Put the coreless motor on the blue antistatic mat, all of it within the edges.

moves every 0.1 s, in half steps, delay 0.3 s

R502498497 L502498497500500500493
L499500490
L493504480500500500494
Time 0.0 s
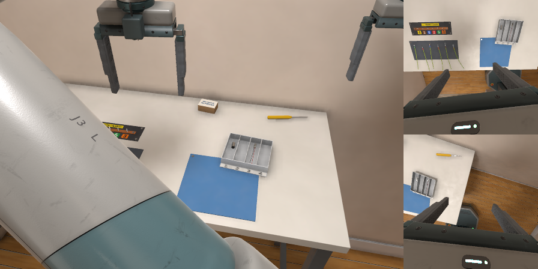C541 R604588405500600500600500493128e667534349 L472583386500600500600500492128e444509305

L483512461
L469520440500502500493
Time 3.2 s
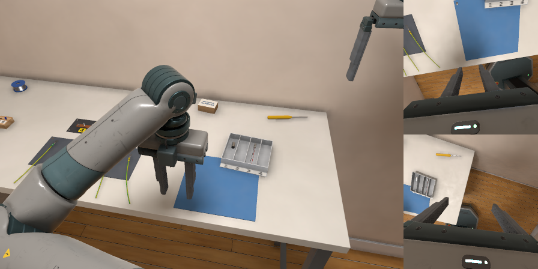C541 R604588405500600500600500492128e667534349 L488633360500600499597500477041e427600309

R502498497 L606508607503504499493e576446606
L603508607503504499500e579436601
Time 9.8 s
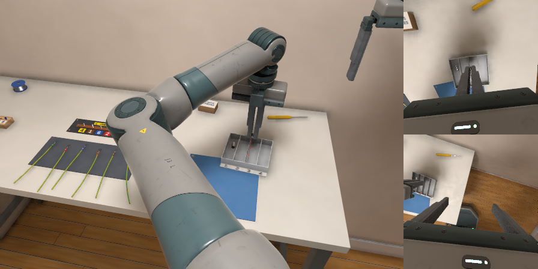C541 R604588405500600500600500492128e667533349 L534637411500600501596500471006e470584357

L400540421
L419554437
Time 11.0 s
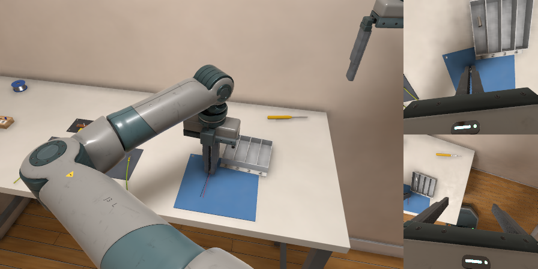C541 R604588405500600500600500492128e667533349 L505650390500600499596500471006e442590334

hold
hold
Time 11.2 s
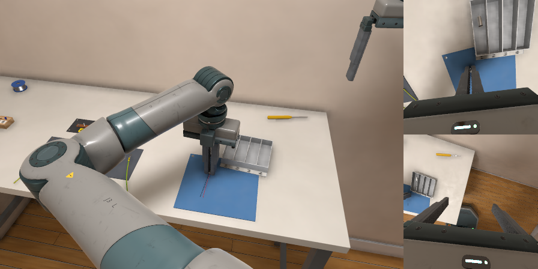C541 R604588405500600500600500493128e667533349 L505650390500600500596500471006e442590334

L502498497500500500529
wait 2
L501498498
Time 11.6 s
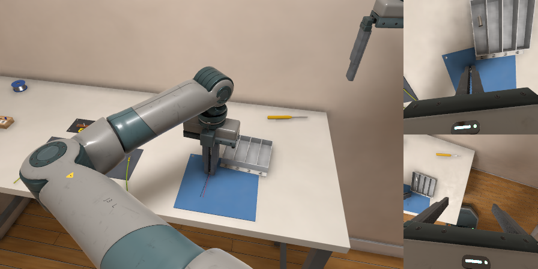C541 R604588405500600500600500493128e667533349 L505650390500600500596500471006e442590334

L501492498
L501484498
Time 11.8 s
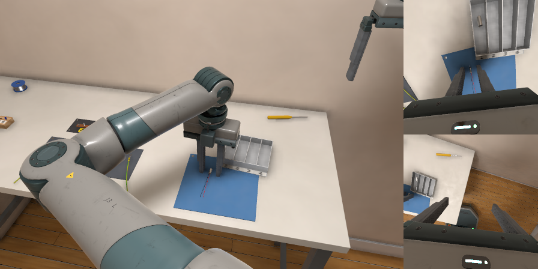C541 R604588405500600500600500493128e667533349 L506651390500600500596500471035e442590334

L501462498
L501436498
L503410499
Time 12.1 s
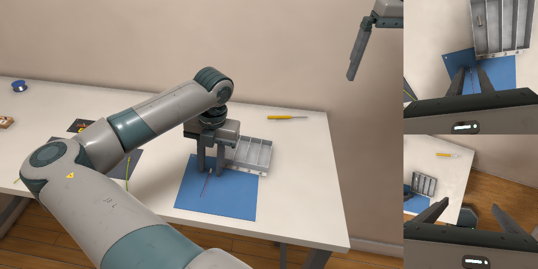C541 R604588405500600500600500492128e667533349 L506650390500600500596500471035e442590334

L503390499e504452514
L503390499e506450515
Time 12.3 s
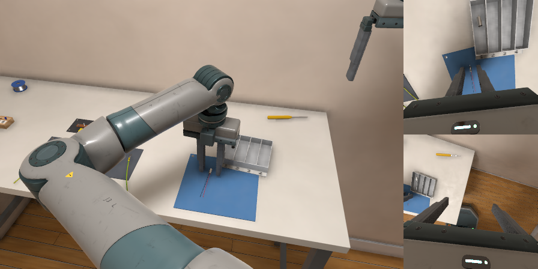C541 R604588405500600500600500492128e667533349 L505649390500600499596500471035e442590334

L502406497e505452512
L502432497e504458509
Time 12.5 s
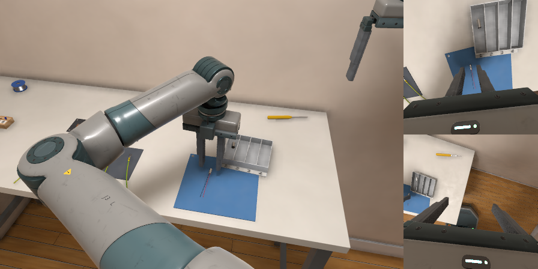C541 R604588405500600500600500492128e667533349 L505643390500600500596500471035e442587335

hold
hold
